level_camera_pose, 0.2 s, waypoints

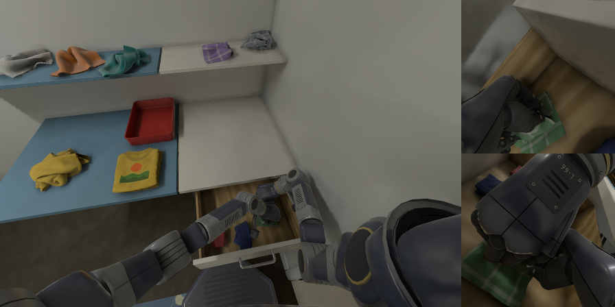R 152 813 334, 1 100 9, -99 2 -10, 0, tips 15 40 123, 22 50 126, 5 47 125, -13 47 122, -28 49 109. L 161 814 247, -3 100 7, -100 -3 1, 0, tips 12 -41 125, 21 -50 125, 2 -51 128, -12 -47 122, -28 -49 109. Base. Head -10 52. Camera 1441, -1 79 61, 100 1 0
R538703334501600509401502490000t500500500i500500500m500500500r500500500l500500500 L540703312497600507400497501000t500500500i500500500m500500500r500500500l500500500 B500500500 E500500

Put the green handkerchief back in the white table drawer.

R539704334501600509401502490000t505537478i496476488m501489493l501500500 L541704312497600507400497501000t509458475i497522488m504516491r500499500 B501500500
